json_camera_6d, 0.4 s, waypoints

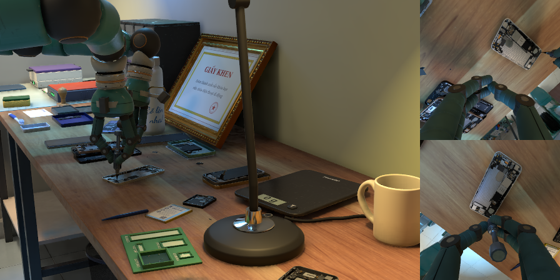R -198 34 1217, 3 97 25, 96 4 -26, 3, tips 0 -10 144, 12 8 146, -12 12 145. L -194 3 1367, -18 98 1, -34 -5 -94, 0, tips 0 4 144, 12 -4 146, -12 -5 146. Base. Camera 391, -2 -97 -25
{"right": {"position": [-0.198, 0.034, 1.217], "rotation": [0.264, -0.247, 0.932, 0.964, 0.038, -0.263], "gripper": 0.003, "thumb": [0.000, -0.010, 0.144], "index": [0.012, 0.008, 0.146], "middle": [-0.012, 0.012, 0.145]}, "left": {"position": [-0.194, 0.003, 1.367], "rotation": [0.924, 0.167, -0.344, -0.340, -0.055, -0.939], "gripper": 0.000, "thumb": [0.000, 0.004, 0.144], "index": [0.012, -0.004, 0.146], "middle": [-0.012, -0.005, 0.146]}, "base": [0.000, 0.000, 0.000]}

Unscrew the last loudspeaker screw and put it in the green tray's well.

{"right": {"position": [-0.201, 0.037, 1.217], "rotation": [-0.540, -0.193, 0.819, 0.841, -0.158, 0.517], "gripper": 0.000, "thumb": [0.000, 0.010, 0.134], "index": [0.012, -0.003, 0.140], "middle": [-0.012, -0.008, 0.135]}, "left": {"position": [-0.194, 0.003, 1.367], "rotation": [0.924, 0.167, -0.344, -0.340, -0.055, -0.939], "gripper": 0.000, "thumb": [0.000, 0.003, 0.144], "index": [0.012, -0.003, 0.146], "middle": [-0.012, -0.004, 0.145]}, "base": [0.000, 0.000, 0.000]}
